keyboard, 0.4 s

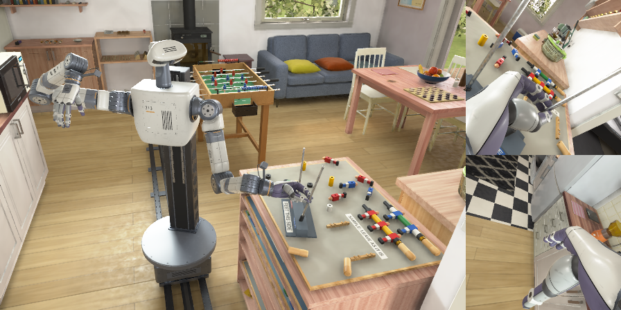R -630 576 1295, 0 100 0, -18 0 -98, 96, tips 15 -12 123, 21 106 124, 4 106 125, -13 107 122, -28 104 102. L 291 771 1037, 70 17 -69, -70 -3 -71, 3, tips 14 -38 124, 23 -55 125, 6 -56 125, -10 -43 56, -22 -41 51. Base. Camera 932, 1 49 87, 100 -2 0

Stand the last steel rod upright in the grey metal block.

L> a11 f6 w11 k5 l5 x3
